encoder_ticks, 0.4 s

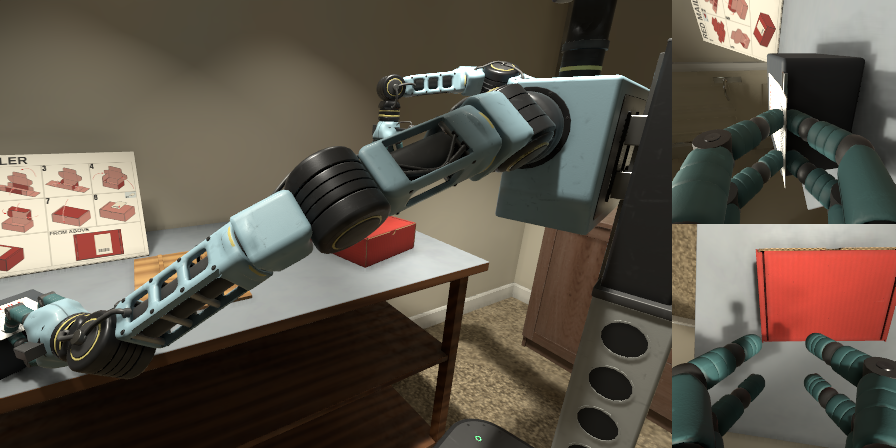R joints 116 20 -111 82 -64 83 146, 508 -65 231, 0 0 -100, 1 100 0, 32, tips 18 -24 131, 19 24 131, -19 24 131, -19 -24 131. L joints 44 74 -93 37 69 37 43, 500 764 78, 93 30 -21, -20 -6 -98, 0, tips 18 6 131, 19 -6 131, -19 -6 131, -19 7 130. Torso joints 660. Base. Camera -123 757 385, 68 -67 -30, -70 -72 2
3372,2272,785,2977,1323,2991,3714,32,18,-24,131,19,24,131,-19,24,131,-19,-24,131,2553,2888,987,2467,2835,2466,2535,0,18,6,131,19,-6,131,-19,-6,131,-19,7,130,660,0,0,2048

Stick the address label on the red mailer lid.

3373,2275,785,2982,1323,2991,3716,33,18,-24,131,19,25,131,-19,25,131,-19,-24,131,2602,3004,1019,2635,2820,2393,2489,0,18,-4,126,19,11,123,-19,9,123,-19,-7,124,660,0,0,2048
